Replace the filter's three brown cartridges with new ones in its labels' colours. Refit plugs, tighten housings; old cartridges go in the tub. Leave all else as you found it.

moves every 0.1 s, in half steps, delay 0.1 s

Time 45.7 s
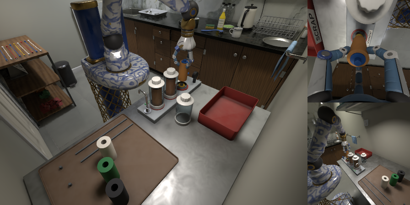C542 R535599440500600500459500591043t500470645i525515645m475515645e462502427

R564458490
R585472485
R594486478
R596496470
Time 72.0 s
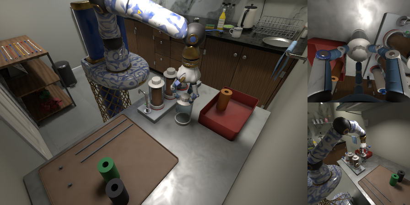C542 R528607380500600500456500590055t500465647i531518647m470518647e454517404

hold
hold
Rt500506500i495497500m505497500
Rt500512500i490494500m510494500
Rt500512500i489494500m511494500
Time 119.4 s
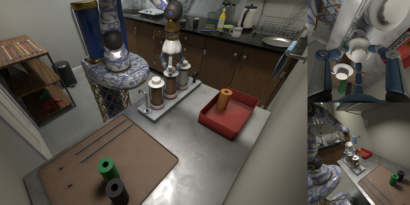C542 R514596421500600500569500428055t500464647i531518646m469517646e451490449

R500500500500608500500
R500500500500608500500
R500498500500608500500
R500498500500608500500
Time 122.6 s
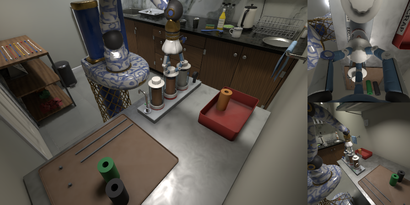C542 R515596421500600500542500409034t500475645i521512645m478513645e451490449

R499498498500396500500m533479476
R499498498500396500500
R499498498500396500500e491502487
R499498498500396500500
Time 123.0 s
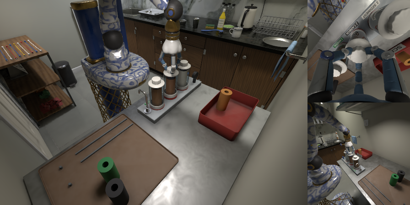C542 R515596421500600500594500467034t500475645i521512645m478513645e450490448

R499498498500396500500
R499498498500396500500
R499498498500396500500
R499498498500396500500
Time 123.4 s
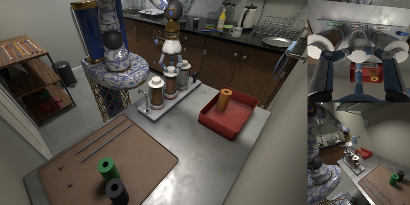C542 R515596421500600500589500545034t500475645i521512645m478513645e449491445

R499498498500398500500e488506476
R499498498500396500500
R499498498500396500500
R499498498500396500500
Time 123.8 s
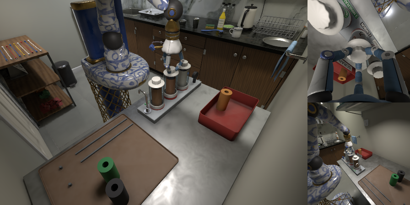C542 R514596421500600500540500592034t500475645i521512645m478513645e446492440

R499500498500398500500
R497500500500396500500e481516455
R497498500500396500500
R497498500500396500500
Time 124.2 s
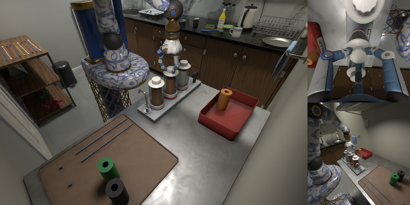C542 R515596421500600500454500589034t500475645i521512645m477512645e443495432

R498500501500396500500
R498500501500396500500e480546426
R496500501501396502500e477578394
R497496500500426500500e484576407
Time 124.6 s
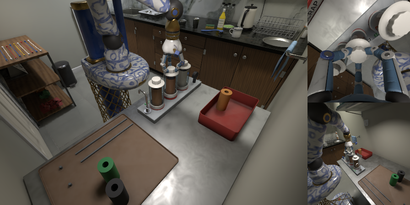C542 R515595421500600500404500529034t500475645i521512645m478512645e439502419

R500494497500470500500e493544451
R500494503
Ri468479477
hold
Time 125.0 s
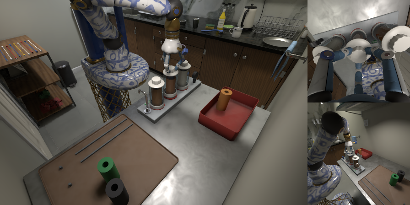C542 R514595420500600500400500496034t500475645i521512645m478512645e436513406

hold
R501474502500504500500e495514486
R500446500500508500500e490512490
R497422500500520500500e488486514
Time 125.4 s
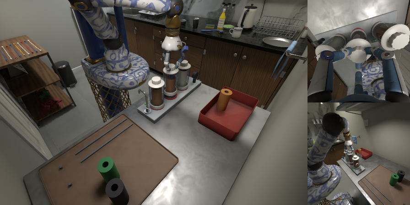C542 R515591421500600500400500498034t500475645i521512645m478512645e436514405

R500400503500530500500e490466534
R501392502500534500500
R502398499501534502500
R503418493501528502500
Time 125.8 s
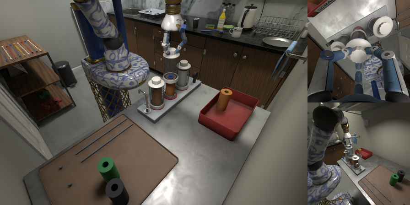C542 R514572421501600500401501517034t500475645i521512645m478512645e433508410

R506444481500522500500
R514474454500524500500
R523498428500526500500
R530518411500530500500
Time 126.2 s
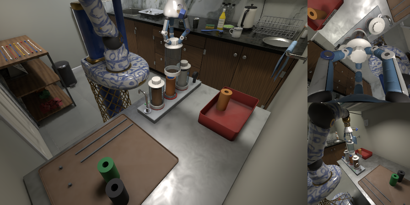C542 R517559413500600500408500539034t500475645i521512645m478512645e435505415

R531530405498534501500
R528542410498534501500
R522552424499532498500
R519564436497530500500
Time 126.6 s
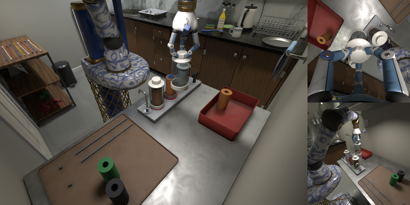C542 R522565396499600501419499558034t500475645i521512645m478512645e443509410

R517576444497532500500m533478476
R516588457499532498500
R510596469499534498500
R505602479497534500500
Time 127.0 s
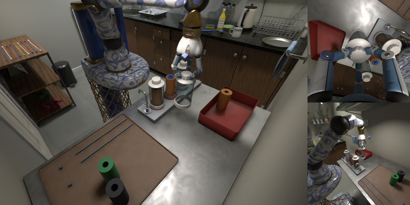C542 R527585383499600501437499578034t500475645i521512645m478512645e448516404

R502600489497532500500
R500578497499524498500
R500552500499516498500
R498532501
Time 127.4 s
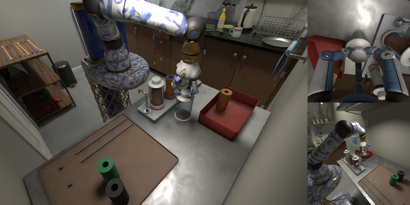C542 R527604381500600500455500589034t500475645i521512645m478512645e450521400

R500522500
hold
hold
hold
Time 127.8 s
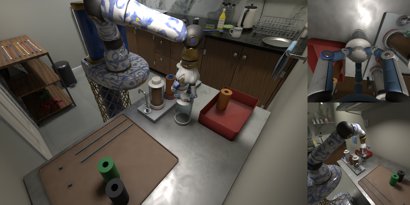C542 R527608380500600500457500590034t500475645i521512645m478512645e451523399

R500500500500502500500t500522489i475484484m526483483
R500500500500504500500t500508497i491494496m510494496
R498498501500504500500t500499500i500500501m500500501
R498498501500504500500t500499500i501501500m499501500
R500500500500506500500t500499500i501501500m499501500
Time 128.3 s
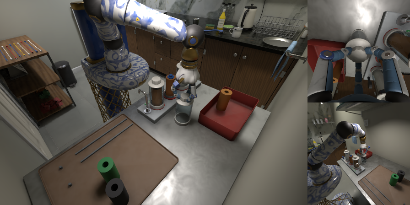C542 R527608381500600500459500591036t500473646i522512646m477512646e451522399

R500496500t500499499i501501499m498501499
R500476503500504500500t500495500i505504500m495503500
R499452506500504500500t500487500i512507500m489506500
R496438515500512500500i511507501m490506501
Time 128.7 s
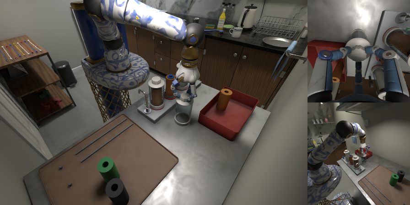C542 R527606381500600500462500593042t500471646i524514646m474514646e450521400

R491434528500522500500t500492501
R484442547500526500500
R480456563501526502500
R475470576501528502500
